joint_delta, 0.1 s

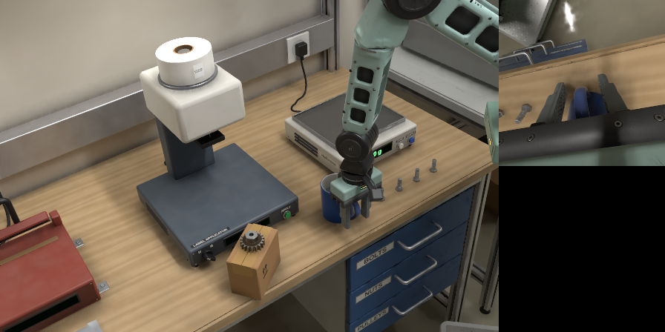R joints -20 46 -6 128 32 8 29, 583 -22 35, 0 0 -100, 70 71 0, 48. Torso joints 730. Camera 526 963 950, 23 -76 -60, -97 -21 -10

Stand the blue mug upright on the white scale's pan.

R499500499500500501500460
